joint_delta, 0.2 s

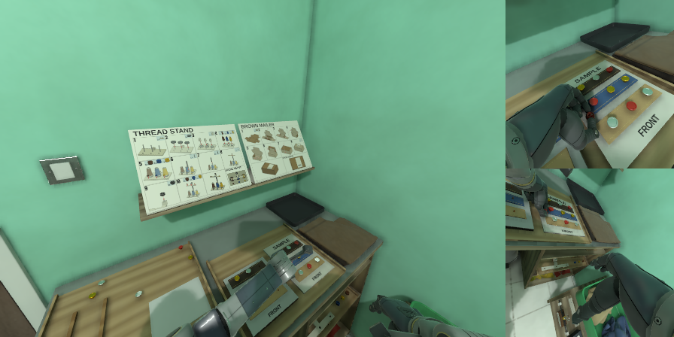R joints 93 15 -56 135 22 -102 -4, 345 -364 107, 5 -4 -100, 95 -31 6, 96, tips 15 -12 123, 21 106 124, 4 106 125, -13 107 122, -28 104 102. L joints -25 59 -46 41 9 -55 82, 614 -210 18, 8 -41 -91, -98 -19 0, 6, tips 18 -31 106, 18 -61 108, 7 -43 68, -10 -40 60, -21 -40 54. Torso joints 533. Base. Camera 126 -12 636, 94 -10 -34, -10 -99 0

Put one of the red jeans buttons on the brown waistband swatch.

L499501500500500499500494t500494497i501506497m500500498r500499497l500499498
